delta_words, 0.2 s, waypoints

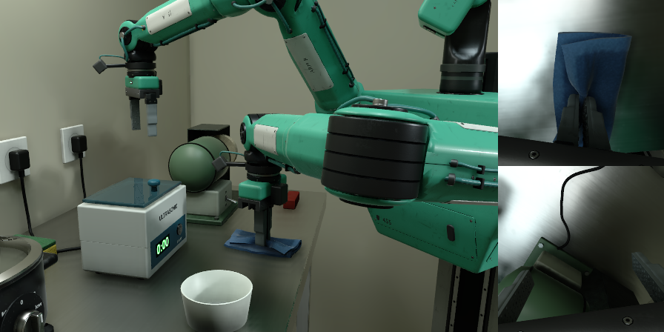R -249 147 1057, 0 100 0, -51 0 86, 110. L 30 330 823, 0 100 0, 51 0 86, 6. Camera 351, 0 22 98, 100 -1 0

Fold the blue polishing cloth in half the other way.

R right 0 tipaway 0 L right 1 away 1 tipaway 0 open 1
